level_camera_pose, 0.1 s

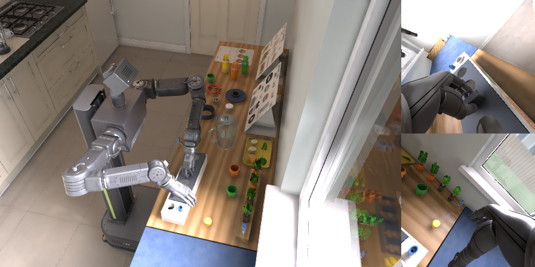R -80 1194 791, 0 100 0, 97 0 -23, 81, tips 13 -10 103, 18 89 104, 3 90 105, -11 90 102, -24 88 86. L -73 1355 1053, 9 100 -4, 29 1 96, 9, tips 13 -29 104, 20 -50 105, 5 -50 105, -8 -35 48, -18 -34 43. Base. Camera 2306, 0 71 70, 100 0 0
R480799448500600500597500477081t500500500i500500500m500500500r500500500l500500500 L482839513509600496529501596009t500500500i500500500m500500500r500500500l500500500 B500500500

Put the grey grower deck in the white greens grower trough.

L482841513500600499529501596000t500496499i500502499m500502499r500499500l500499500
